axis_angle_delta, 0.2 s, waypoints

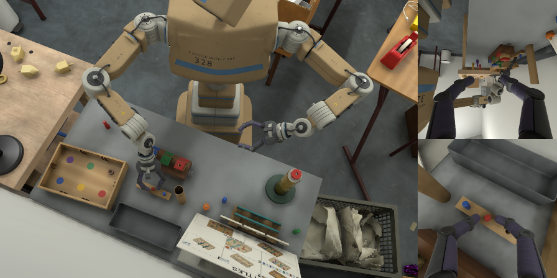R 577 -240 841, 56 9 -83, 17 -99 0, 26, tips 0 -21 146, 0 21 146. L 394 99 981, -1 -86 -52, 100 -1 0, 48, tips 0 32 146, 0 -32 146. Base. Camera 845 -23 2100, -36 0 -93, -5 100 2

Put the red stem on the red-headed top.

right position: 0.0 0.0 0.0; rotation: 0.25 0.97 -0.02 0.7; gripper: 1.7; thumb: 0.0 0.5 0.0; index: 0.0 -0.4 0.0
left position: 0.0 0.0 0.0; rotation: -0.08 -0.99 0.09 0.3; gripper: 4.8; thumb: 0.0 0.1 0.0; index: 0.0 0.0 0.0
base: 0.0 0.0 0.0
